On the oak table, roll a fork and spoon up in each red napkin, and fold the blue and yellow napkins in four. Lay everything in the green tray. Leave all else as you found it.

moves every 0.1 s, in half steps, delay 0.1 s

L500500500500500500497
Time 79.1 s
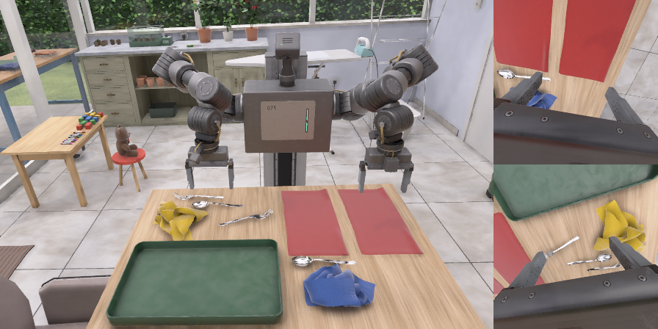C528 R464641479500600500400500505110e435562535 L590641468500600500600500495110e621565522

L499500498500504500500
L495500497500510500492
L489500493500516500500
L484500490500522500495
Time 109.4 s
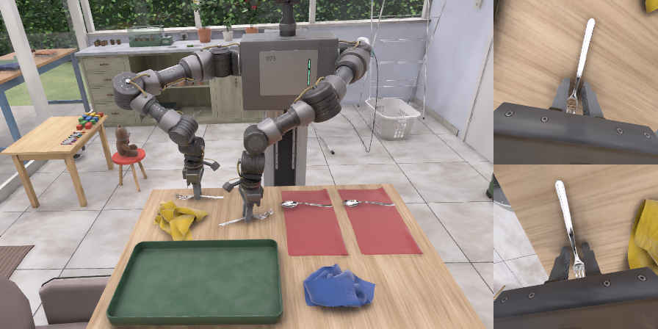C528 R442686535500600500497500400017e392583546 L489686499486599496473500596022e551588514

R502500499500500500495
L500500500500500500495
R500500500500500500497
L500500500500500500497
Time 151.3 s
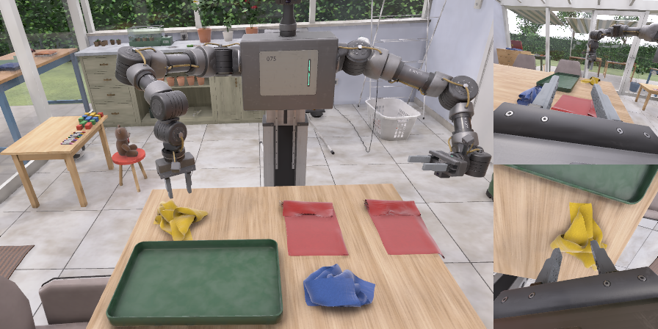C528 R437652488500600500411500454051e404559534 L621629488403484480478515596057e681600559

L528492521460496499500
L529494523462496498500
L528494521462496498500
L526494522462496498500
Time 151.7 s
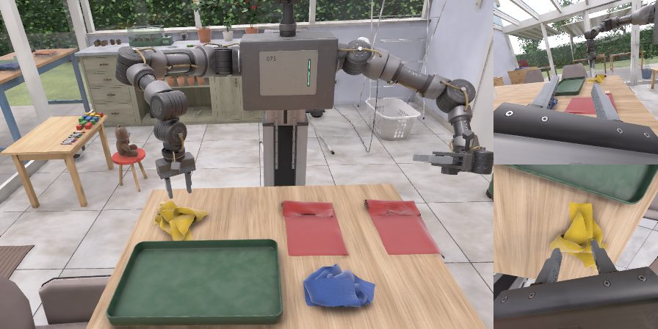C528 R437652488500600500411500454051e404559534 L627628492404481482475540588057e681604562

L525496524463496497500
L526496525462496495500e500522526
L527494527459496495500e504520533
L527496527459498495500e503520532
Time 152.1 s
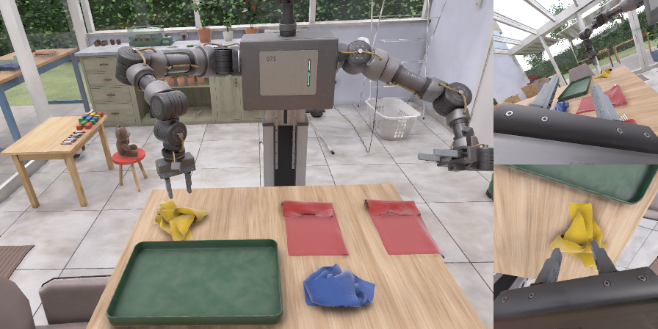C528 R437652488500600500411500454051e404559534 L632627497403480484475562574057e681608565

L524498526462498495500e500520528
L524500526464498494500e500516526
L524500529464498494500
L524500526464498494500
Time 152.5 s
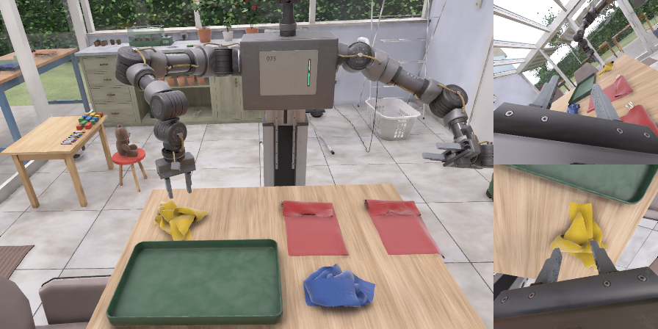C528 R437652488500600500411500454051e404559533 L637627502403481488477581555057e681611571

L523502528462498492500
L524502529462498492500
L524502532460498492500e502510524
L523504531461498491500e505502525
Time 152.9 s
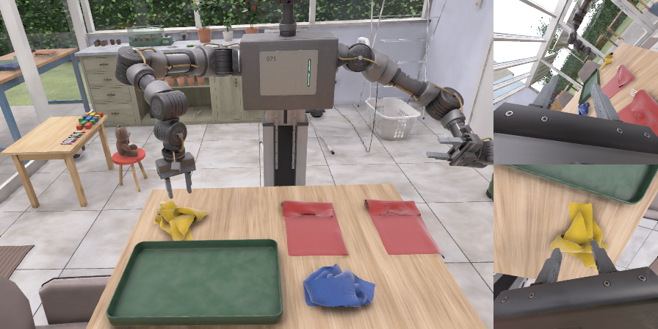C528 R437652488500600500411500454051e404559533 L642627508402483491481593532057e680615575

L521504529462500492500e505500522
L519504526468500493500e501506517
L516504523474502493500e499508514
L511504517479500494500e500502510
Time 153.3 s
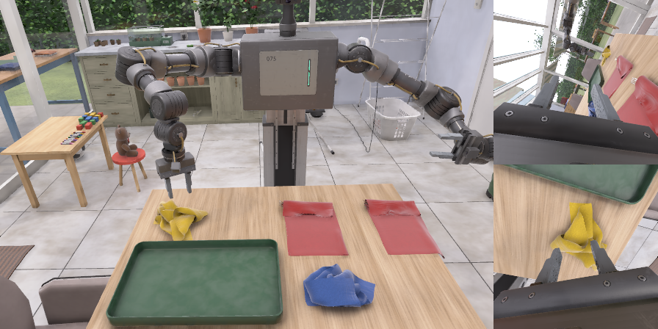C528 R437652488500600500411500454051e404559533 L646628514401487493487599508057e681616580

L509502511486500496500e504496507
L502502506493500498500e504494505
L501500502
hold
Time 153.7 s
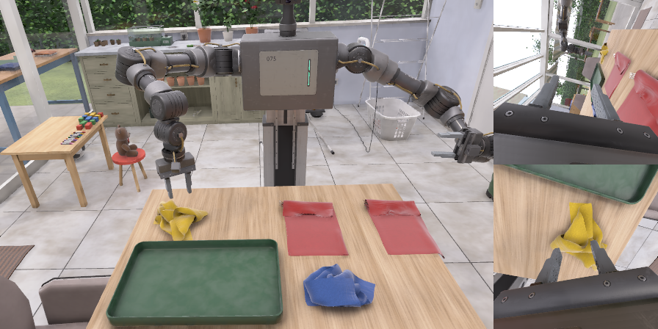C528 R437652489500600500411500454051e404559533 L648629516401489495489599500057e681616582

hold
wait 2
L498502501
Re498504501 L498506501e500508500
Re500506503 L500512500e500514500
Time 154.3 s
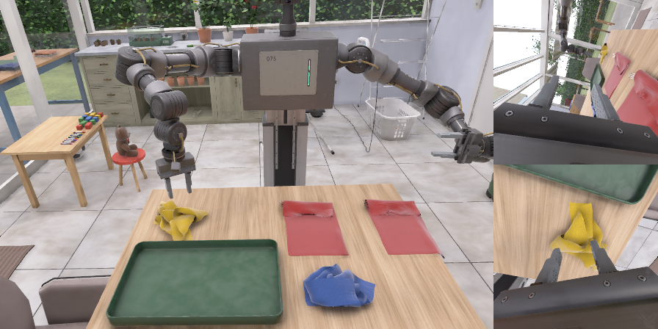C528 R437652488500600500411500454051e404559533 L648629516401489495489599500057e681616581

Re498508504 L500516500e500518500
R499498498e500508503 L500518500e500518500
Re498510504 L500522500e500522500
Re499512506 L500528500e500528500
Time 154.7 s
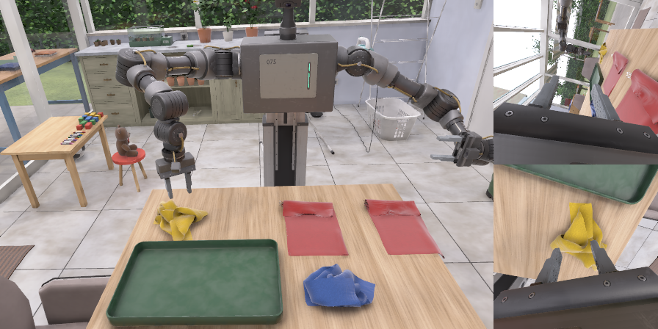C528 R437652488500600500411500454051e403560534 L648632516401489495489599500057e681619581

R500498500e499512506 L500530500e500532500
Re499514506 L500532500e500534500
Re501516507 L500536500e502536499
Re501518507 L500540500e502538499
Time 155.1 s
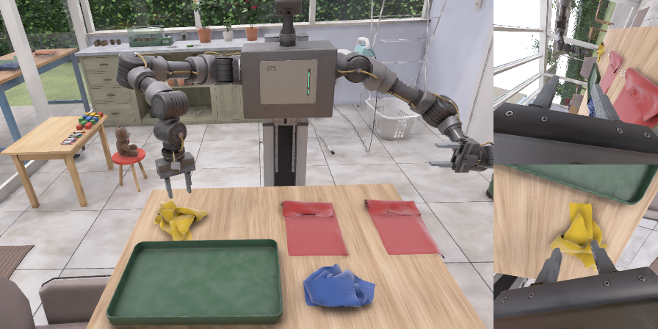C528 R437652488500600499411500454051e403563535 L648639516401489495489599500057e681625581

Re501518507 L500542500e500542500
Re502518506 L500542500e500542500
Re502518506 L498546501e500546500
Re504520507 L498548501e500548500
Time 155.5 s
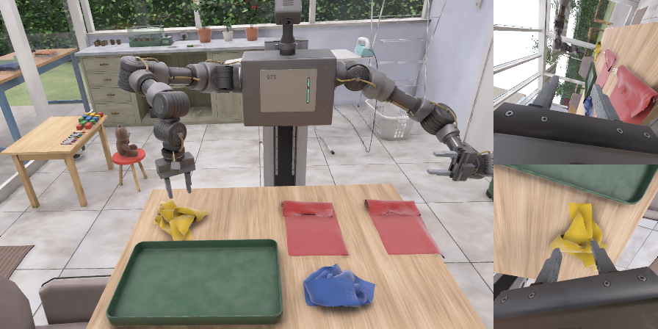C528 R437652488500600500411500454051e403566536 L648647516401489495489599500057e681633581

Re504520507 L500548500e499550498
Re504520507 L500548500e499548498
Re505520506 L500550500e499548498
Re505522506 L500550500e499548498
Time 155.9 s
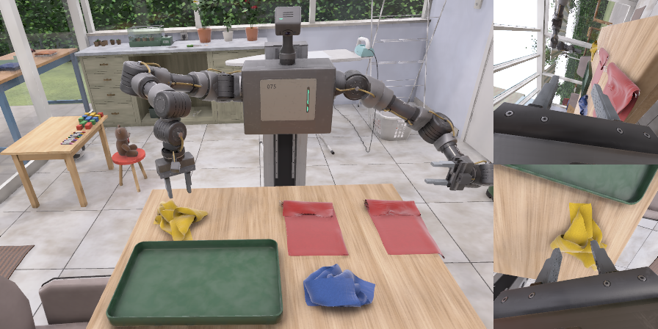C528 R437652488500600500411500454051e404570538 L648657516401489495489599500057e681643581

Re505520506 L500548500e499546498
Re508518506 L500542500e499542498
Re508514506 L500542500e500542500
Re511512507 L500540500e502542499
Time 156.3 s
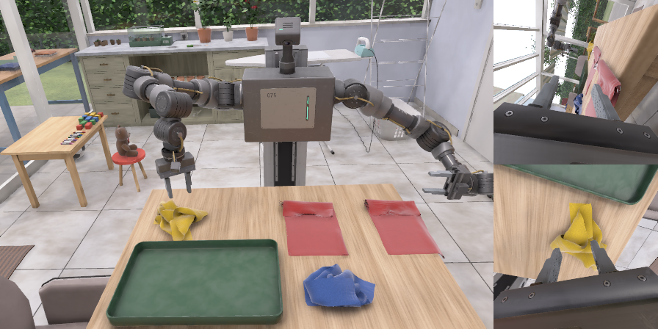C528 R437652488500600500411500454051e405575540 L648667516401489495489599500057e681654581

Re512508508 L500542500e502542499
Re513508510 L500544500e500544500
Re513508510 L500542500e500544500
Re516508510 L500540500e502542499
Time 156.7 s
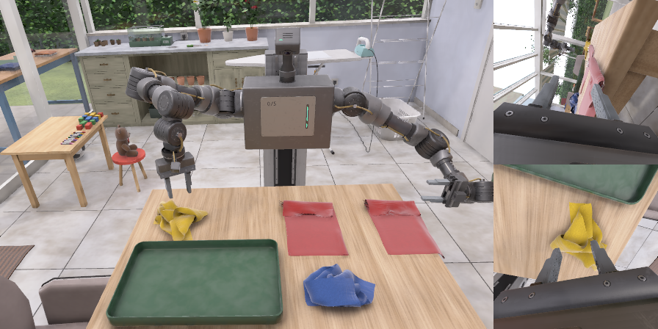C528 R437652488500600500411500454051e407576541 L648675516401489495489599500057e681660581

Re516510510 L500538500e503538500
Re516512510 L500536500e504538502
Re516512510 L498532501e503536500
Re515508509 L498528501e503530500
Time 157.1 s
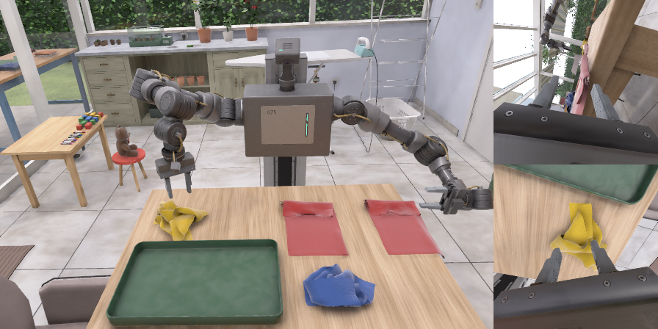C528 R437652488500600500411500454051e410578543 L648682516401489495489599500057e681668581

R498502501e511506507 L498524501e500524500
Re509504505 L500522500e499522498
L500518500e499518498
L500514500e500514500
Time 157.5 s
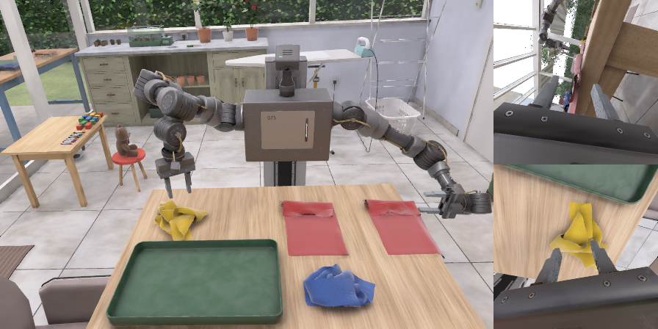C528 R437652488500600500411500454051e412580545 L648687516401489495489599500057e681674582

L500510500e500510500
hold
hold
hold
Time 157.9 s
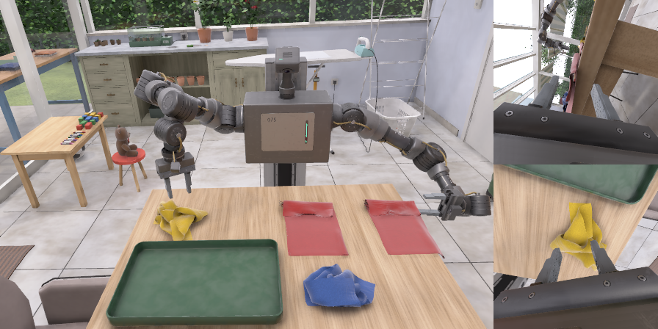C528 R437652488500600500411500454051e413580545 L648688516401489495489599500057e681676582

L492498499499498498495
L483496498499496496500e515468493
L477492498499496496500e520452486
L475492498501496494495e521442478
L472494497e517438468
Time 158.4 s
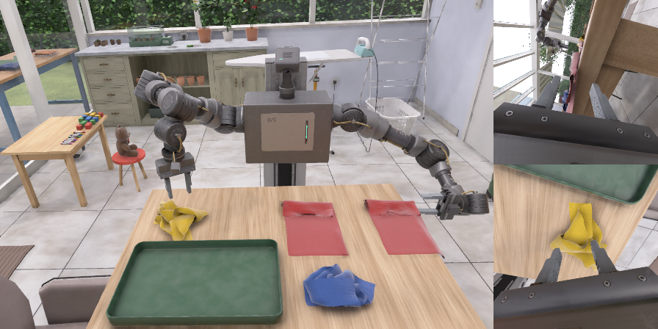C528 R437652488500600500411500454051e413580545 L645688515401491493491600499052e684671580

L476496499499498498495e516436469
L477498501e512440474
L477500501500500500495
L473500499
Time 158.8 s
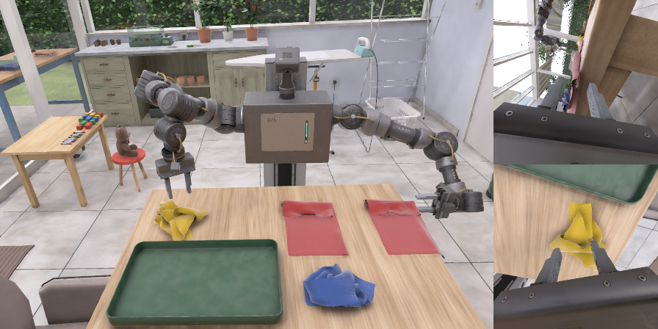C528 R437652488500600500411500454051e413580545 L640686515401493491493600498037e687657574

L476502499502500499495
L482502500
L486502501
hold
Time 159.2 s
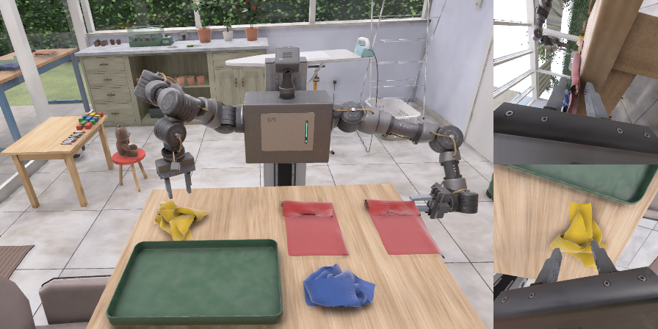C528 R437652488500600500411500454051e413580545 L636686514401493491493600498032e688650572

hold
hold
L500502500502500499494
hold
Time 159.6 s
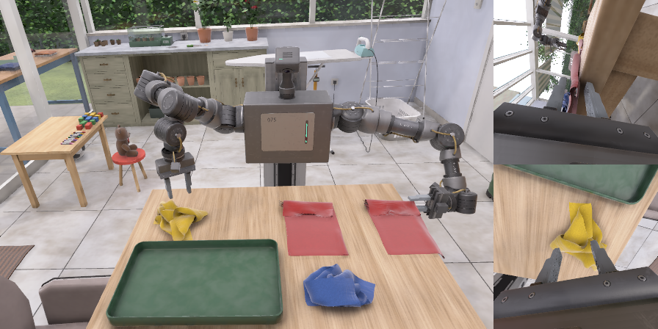C528 R437652488500600500411500454051e413580545 L635686515401493491493600499032e688649572

L500500500500500500494
L500500500500500500494
hold
L500498500500500500494
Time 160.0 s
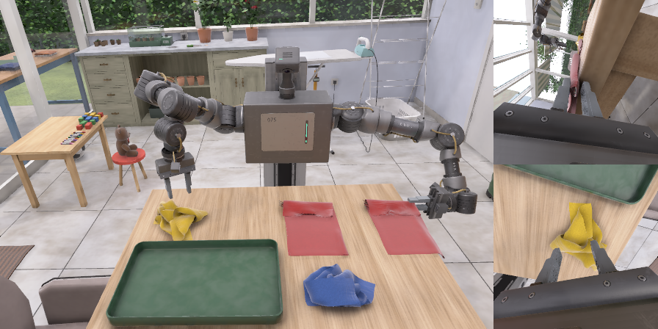C528 R437652488500600500411500454051e413580545 L635687515401493491493600499020e688649572

hold
L500500500500500500495
hold
L498500501500500500497
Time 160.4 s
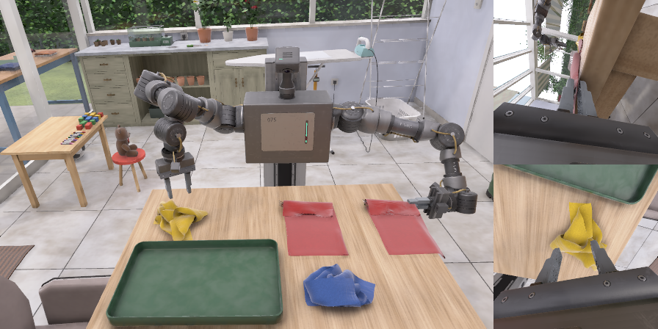C528 R437652488500600500411500454051e413580545 L635687514401493491493600499008e689648572

hold
hold
hold
L500500500498500501497
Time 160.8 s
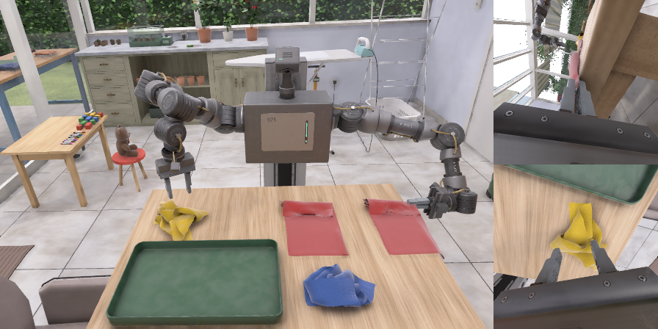C528 R437652488500600500411500454051e413580545 L635687515401494491494600499006e689648572

L500498500498500501504
hold
L497498500
hold
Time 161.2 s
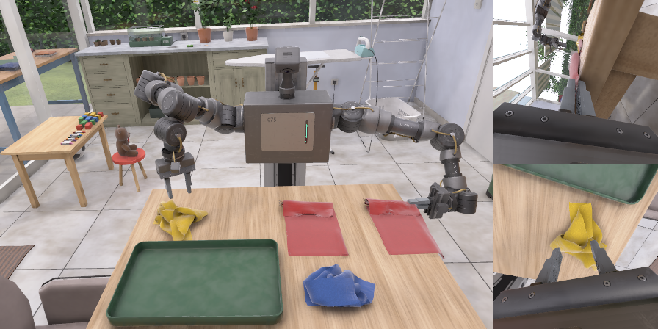C528 R437652488500600500411500454051e413580545 L635687514401493491493600499005e688649572

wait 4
L498498501
L497498503
hold
hold
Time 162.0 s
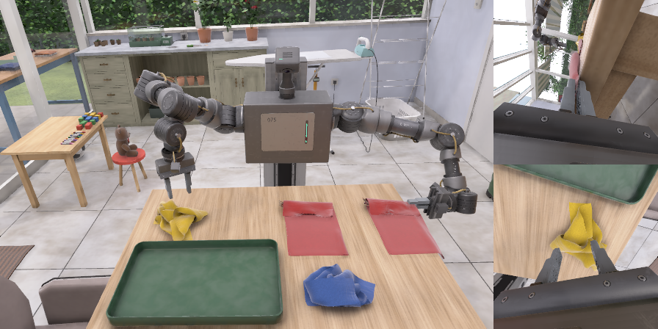C528 R437652488500600500411500454051e413580545 L635687515401493491493600499005e689648572

hold
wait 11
L499498498508500501500
L499496498517500502500
L499496496528502503500
